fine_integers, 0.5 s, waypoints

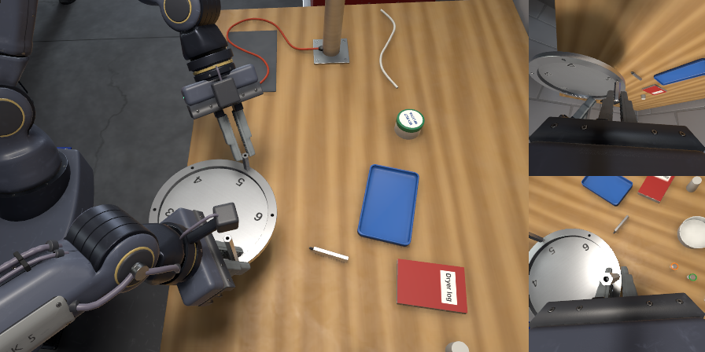R 523 -29 973, 40 30 -87, 52 -85 -5, 14. L 511 141 1003, 34 -59 -73, 87 50 -1, 10. Camera 625 -235 1547, -12 52 -85, 99 11 -7
52278,-2854,97290,-27615,-7580,-7130,1407,51103,14110,100290,12188,21239,-4929,1021

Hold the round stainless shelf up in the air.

52205,-2779,97431,-27520,-7501,-7136,0,51739,14319,100150,18087,17694,-7176,29
